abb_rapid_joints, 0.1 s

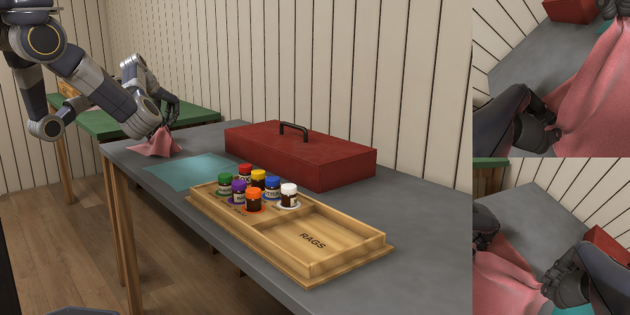R joints -5 47 -59 84 11 -84 59, 500 103 120, 0 8 -100, 99 13 1, 0, tips 16 37 125, 21 50 126, 4 50 125, -13 47 122, -27 49 109. L joints 25 14 -8 89 25 -73 -32, 509 257 23, -1 -8 -100, -96 27 -1, 0, tips 15 -35 124, 20 -49 125, 4 -48 124, -13 -47 121, -28 -49 109. Torso joints 615. Base. Camera -86 -1291 474, 50 81 -32, 84 -54 -4
T_ROB_R: MoveAbsJ [-4.6,46.9,-59.2,83.6,10.8,-83.9,59.0], vmax, fine, tool0;
T_ROB_R: g_MoveTo 0.0;
T_ROB_R: Set_thumb [15.6,36.6,124.5];
T_ROB_R: Set_index [21.2,50.1,125.6];
T_ROB_R: Set_middle [3.9,49.8,125.3];
T_ROB_R: Set_ring [-12.7,46.8,122.1];
T_ROB_R: Set_little [-27.2,49.0,108.7];
T_ROB_L: MoveAbsJ [24.8,14.3,-7.8,89.3,25.4,-73.4,-31.7], vmax, fine, tool0;
T_ROB_L: g_MoveTo 0.0;
T_ROB_L: Set_thumb [14.9,-34.6,124.1];
T_ROB_L: Set_index [19.8,-49.1,125.2];
T_ROB_L: Set_middle [3.8,-48.2,124.5];
T_ROB_L: Set_ring [-13.0,-47.4,121.5];
T_ROB_L: Set_little [-27.6,-48.8,109.4];
Set_torso [614.7];
Set_base [0.0,0.0,0.0];

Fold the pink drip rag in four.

T_ROB_R: MoveAbsJ [-4.8,47.3,-58.9,84.1,11.0,-84.7,59.0], vmax, fine, tool0;
T_ROB_R: Set_thumb [16.6,55.5,117.6];
T_ROB_R: Set_index [19.8,40.4,121.7];
T_ROB_R: Set_middle [4.1,45.0,122.5];
T_ROB_R: Set_ring [-12.7,47.7,122.0];
T_ROB_R: Set_little [-27.1,49.4,109.2];
T_ROB_L: MoveAbsJ [25.6,16.4,-7.2,92.2,25.7,-78.4,-30.7], vmax, fine, tool0;
T_ROB_L: Set_thumb [17.1,-52.2,118.1];
T_ROB_L: Set_index [19.5,-38.9,121.1];
T_ROB_L: Set_middle [4.3,-44.1,122.4];
T_ROB_L: Set_little [-27.0,-49.3,109.3];
